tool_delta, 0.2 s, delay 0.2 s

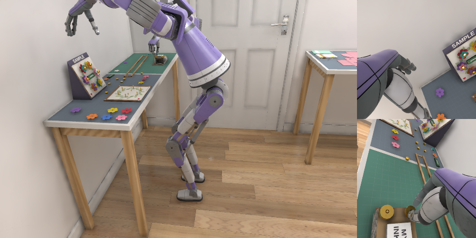R -200 466 1916, -1 100 0, -63 -1 -78, 3, tips 15 33 125, 16 60 125, 7 43 74, -10 40 66. L -419 166 1133, 0 100 0, 98 0 -17, 96, tips 15 12 123, 21 -106 124, 4 -106 125, -13 -107 122. Base. Camera 1346, -2 48 88, 100 5 0

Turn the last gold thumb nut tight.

R501499499500500399501t500500500i500500500m500500500r500501501 L500500500 B500500500
